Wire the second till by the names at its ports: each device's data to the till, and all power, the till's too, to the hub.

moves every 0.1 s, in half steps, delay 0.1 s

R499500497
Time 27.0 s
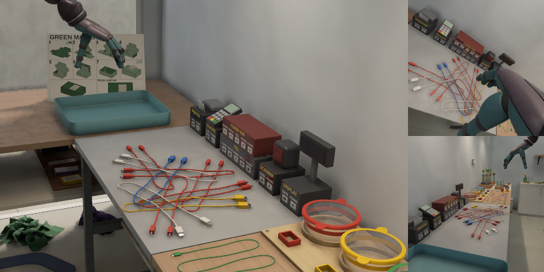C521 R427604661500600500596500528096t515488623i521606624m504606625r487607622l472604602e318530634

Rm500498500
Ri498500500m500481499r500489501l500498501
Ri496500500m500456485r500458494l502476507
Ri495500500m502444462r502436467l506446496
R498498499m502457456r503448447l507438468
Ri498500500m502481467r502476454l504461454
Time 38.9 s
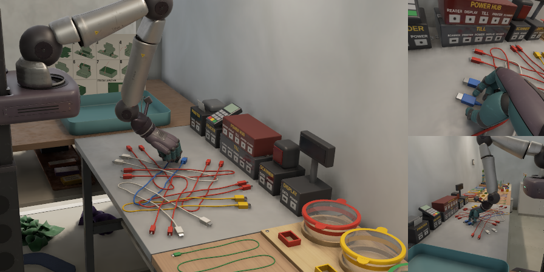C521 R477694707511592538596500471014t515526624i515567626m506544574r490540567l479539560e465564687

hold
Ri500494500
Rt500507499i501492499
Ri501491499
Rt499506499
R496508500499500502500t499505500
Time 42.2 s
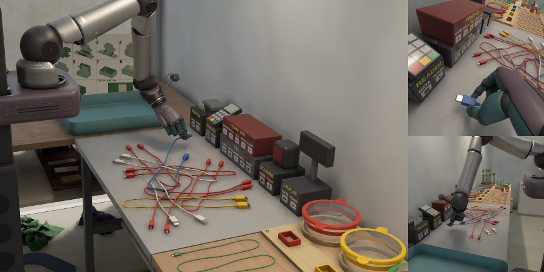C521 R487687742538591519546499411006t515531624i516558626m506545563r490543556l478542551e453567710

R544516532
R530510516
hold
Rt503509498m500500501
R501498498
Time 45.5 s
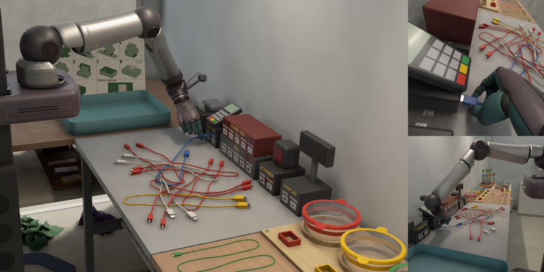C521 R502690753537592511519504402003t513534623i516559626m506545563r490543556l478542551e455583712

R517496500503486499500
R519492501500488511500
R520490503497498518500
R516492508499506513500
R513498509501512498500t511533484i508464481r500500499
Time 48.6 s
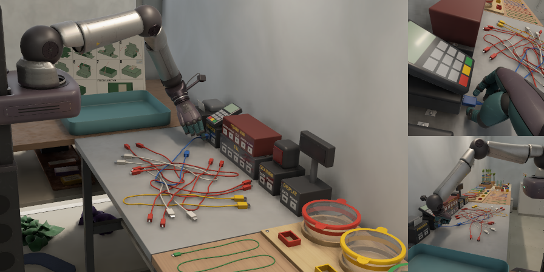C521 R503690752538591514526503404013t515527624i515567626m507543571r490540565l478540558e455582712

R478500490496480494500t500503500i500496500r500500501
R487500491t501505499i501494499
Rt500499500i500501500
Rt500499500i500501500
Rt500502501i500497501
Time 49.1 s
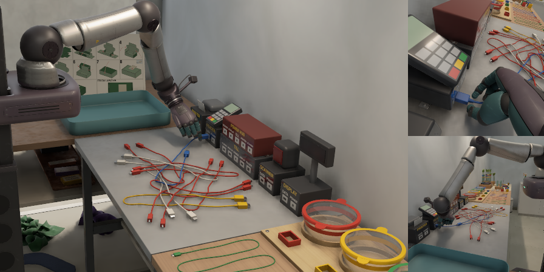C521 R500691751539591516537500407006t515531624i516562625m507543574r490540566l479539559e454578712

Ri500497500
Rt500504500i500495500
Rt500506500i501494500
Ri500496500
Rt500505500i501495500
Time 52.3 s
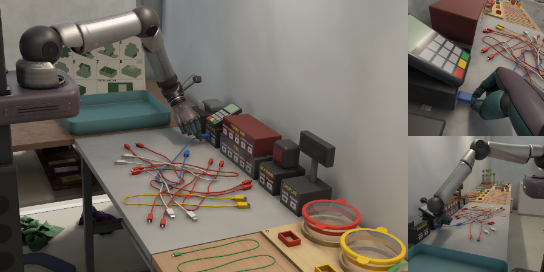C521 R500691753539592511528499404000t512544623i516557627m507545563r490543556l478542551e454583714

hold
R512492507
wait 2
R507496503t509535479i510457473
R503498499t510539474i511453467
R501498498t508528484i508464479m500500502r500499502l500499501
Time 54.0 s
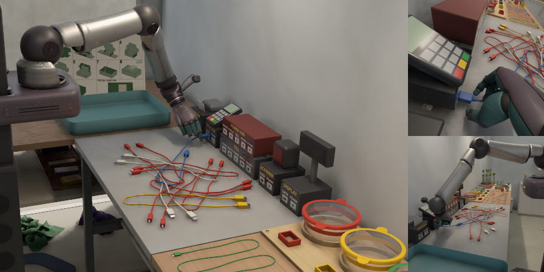C521 R500691753539591512530500405014t515527624i515568625m506543574r490541564l478540558e454581713

R453450467500492500500r500499501l500499501
R459458456500480500500
R471474446500468500500
R486490441500458500500
R491498439500454500500t500499500i500501500
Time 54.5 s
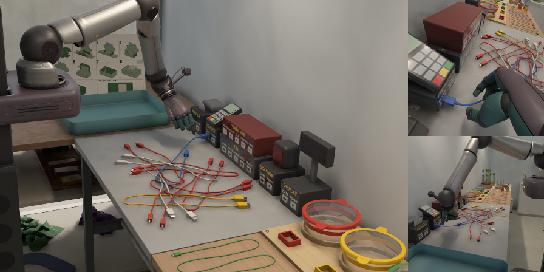C521 R493682746538591516539500408013t515527624i515566625m506543574r490540566l478539559e454567709

R493500440500454500500
R493500440500454500500
R495500440500454500500
R495500440500452500500
R495500440500452500500
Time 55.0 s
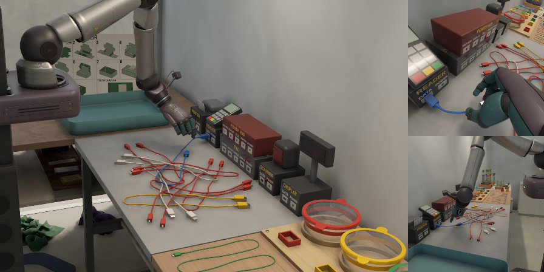C521 R491682735531591528568500426014t515526624i515567625m506543574r490540566l478539559e455557702

R495500440500452500500
R495500440500454500500
R494500442502454501500
R494500442502454501500
R496500445502452501500
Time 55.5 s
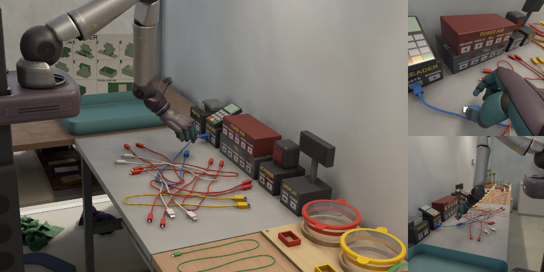C521 R490683723520591536589500454014t515526624i515567625m506543574r490540566l478539559e458553693

R496500445502454501500
R496500449503456499500
R497498458503464499500
R495500468501474498500
R496498481500484500500
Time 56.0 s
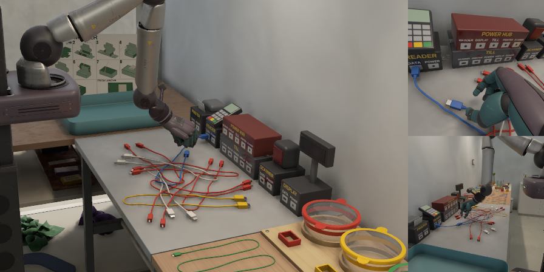C521 R489683712507591542599500484014t515526624i515567625m506543574r490540566l478539559e464552677

hold
R499498497
hold
hold
hold
R501508509500502500500i500501500
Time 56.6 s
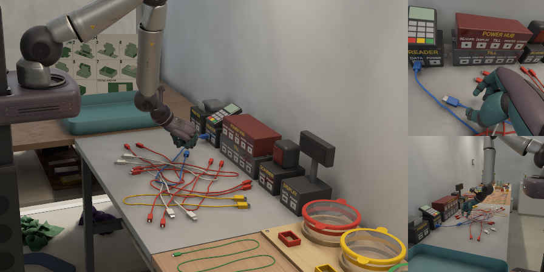C521 R489683710504591542600500491014t515526624i515567625m506543574r490540566l478539559e464552673

R504520517500504500500t500505499i500497499m500500499
R507534526t500502500i500498500m500501500
R508542529501504498500t500504500i500497500m500500499
R506544524t501506499i501494499m500500497r500500498l501500498
R502540516500502500500t500499500i500502500m500500501r500500501l501500500
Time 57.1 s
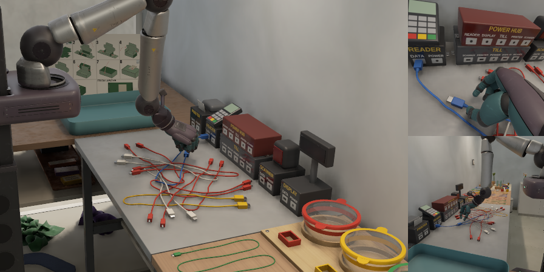C521 R490689714505591542599500489010t515529624i515565625m506544574r490540566l478539559e466557677

R499530513i499501500r500500501
R497520514i499503501m500500502
R495512518l500500501
R495506518
R498502512
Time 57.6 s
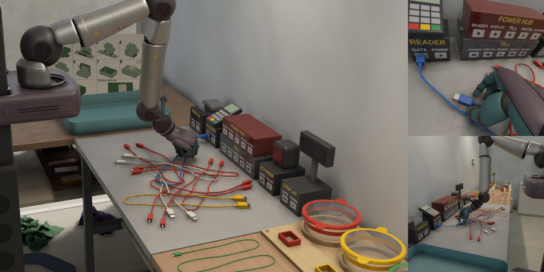C521 R490694718505591542599500488012t515528624i515566625m506544574r490540566l479539559e467563681

hold
hold
Rt500499501
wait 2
Rt500505500i500495500
R497502501
Rt500506500
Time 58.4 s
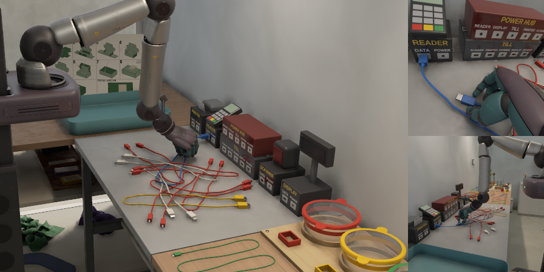C521 R490694719505591542599500488011t515529625i515565625m506544574r490540566l479539560e467563682

Rt500506500i501495500
Rt500501500i500498500
Rt500506498i501494498r500500499l500500499
Rt501511497i502489497m500500497r500500497l500500498
Rt501514496i502487496l501500497
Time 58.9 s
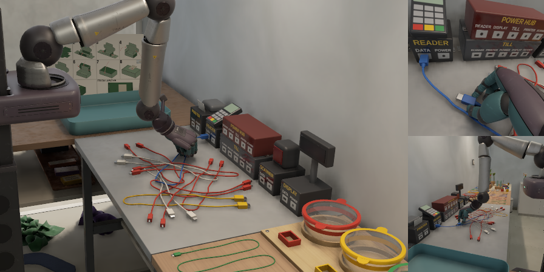C521 R490694719505591542599500488005t515532625i516560625m506544574r490540566l479539559e467563682

Rm500500497r500500497
Rm500500497r500500497l501501497
Rm500500497r500500497
Rm500500497r500500497l500500498
Rm500500497r500500497l500500498
hold
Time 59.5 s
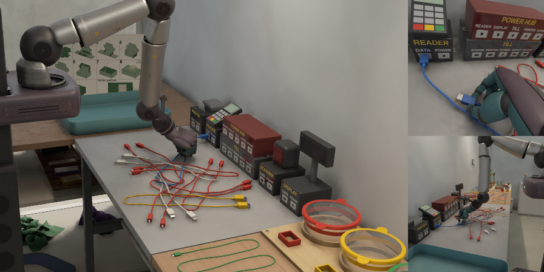C521 R490694719505591542599500488004t515533625i516560625m506544568r490540560l479540555e467563682

R499500497t501515495i502487495m500500497r500501497l500501498
R499488497t501519494i503483494m500500497l500501498
R501472496
R504450489501506498500t501517495i502485495m500501498r499501499l500501499
R511438476501514498500t501511497i502490497m500501498r499501499l500501499
R521452461500526500500t501509497i502491497
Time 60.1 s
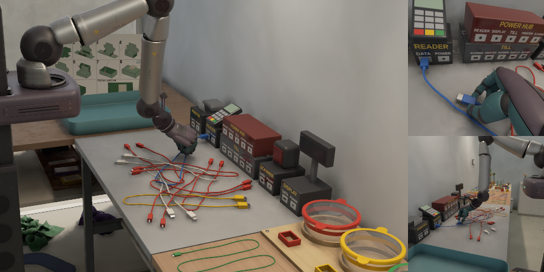C521 R490691719505591542599500487004t515534625i515560626m507544564r490541557l479541552e466560681

R531472448500536500500r500501499
R538490440500544500500i501491497
R540498436500546500500m500500501r500501500
R540502434500546500500
R540504434500546500500
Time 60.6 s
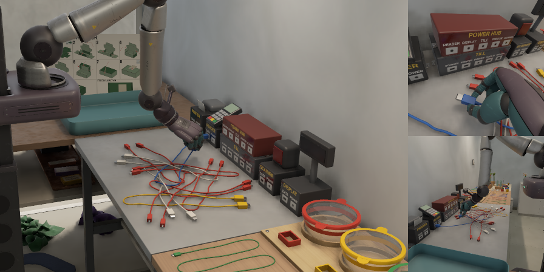C521 R497685709516591539593500463005t515533624i516560626m507545563r490542556l478542551e463553680

R540504434500546500500
R540502434500546500500
R540502436500546500500
R540502436500546500500
R540502436500546500500
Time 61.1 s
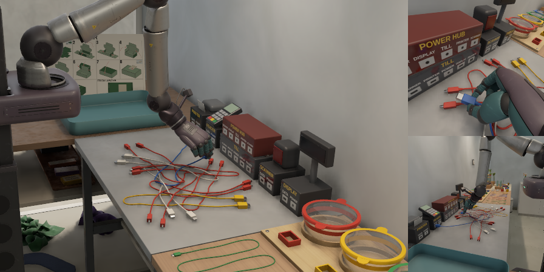C521 R507685695528590532575500434005t515533624i516561626m507545564r490543556l478542551e464554680

R541502437500546500500
R541502437500546500500
R543504439498544499500
R549508450498540499500
R557514468500532500500
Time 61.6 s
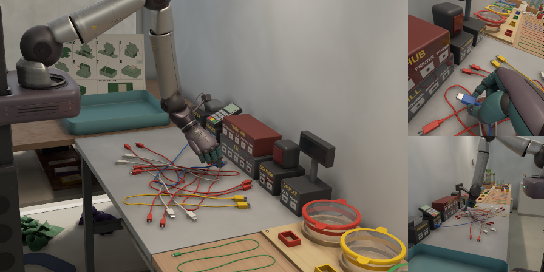C521 R516686682537590521550500413005t516533624i516561626m507545564r490543556l478542551e465556679

R555516491500520500500
R545514505
R529510509
hold
hold
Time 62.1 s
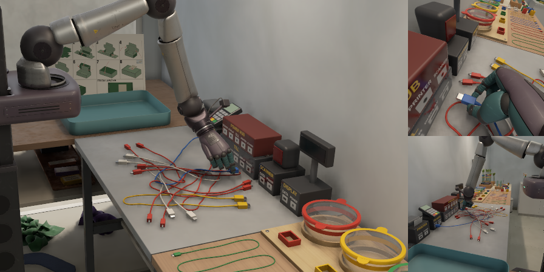C521 R527689679540591515536500407005t516533624i516560626m507545564r490543556l478542551e467562679

hold
hold
hold
R509500504
R519502507500502500500
R524502511
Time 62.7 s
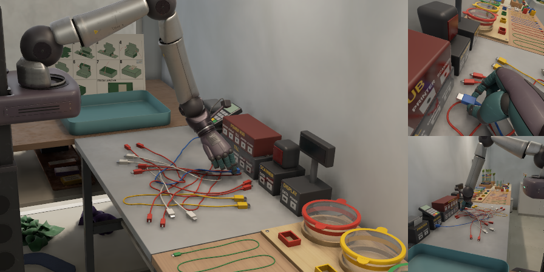C521 R528690679540590515536500407005t516533624i516560626m507545564r490543556l478542551e468562679

R524500511
R521500508
R517498506501500498500
hold
R504498501
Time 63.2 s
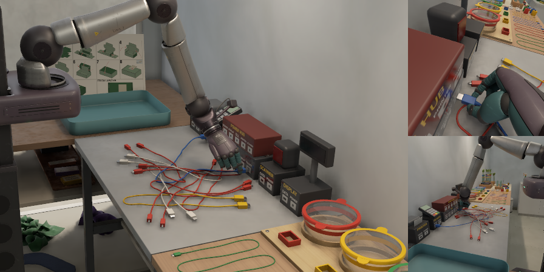C521 R532690681540591515536500407005t515533624i516560626m507545564r490543556l478542551e469565679

Rt500510497i501490497
Rt501512497i502488497
Rt501514496i502486496m500500499
Rt502515496i503484495
Rt502517495i503483494
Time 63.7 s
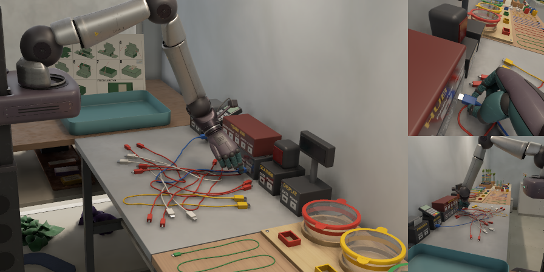C521 R533690682540590515535500406004t514534624i515561626m507545563r490543556l478542551e469565679

R504498501502504505500t503526489i505474488m500500501
R509494505506512513500t505535483i507465481
R512494509507516516500t505536482
R515496512506518507500i507465481m500500499
R513500511506512496500
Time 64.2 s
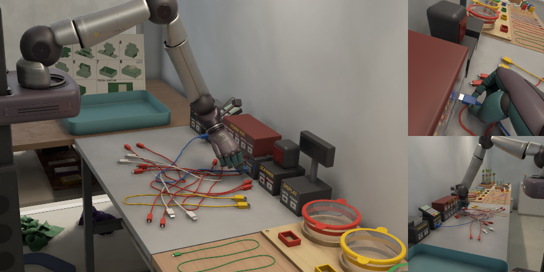C521 R533690682536592515530503405003t514535624i516560626m507545564r490543556l478542551e469565676

R512504509506502485500t507535483r500500499
R510504506505490487500
R511500504503484499500
R515494506498486512500
R516492508495496518500t509535483
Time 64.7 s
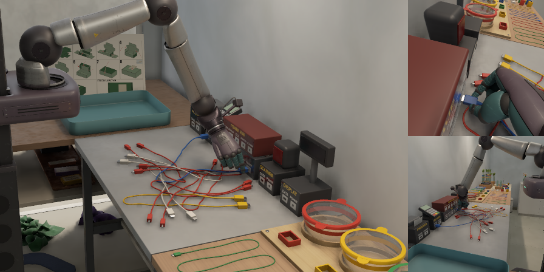C521 R535690682540590517529505404002t512535624i515560626m507545562r490543556l478542551e469566677

R513494511497506514500
R508498514502512501500
R506502513504508489500
R505502508506500485500t511534483
R508502507504494491500
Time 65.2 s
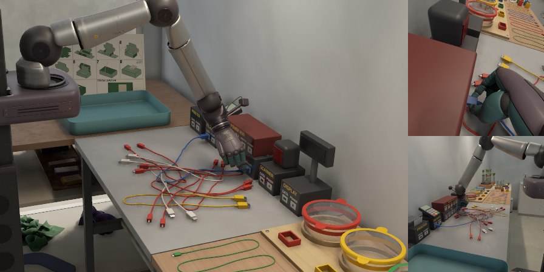C521 R536690683535593514526505403002t511536624i516560626m507545562r490543556l478542551e470567676

R510498508503494497500
R510498508501496503500
hold
hold
Rt512535483
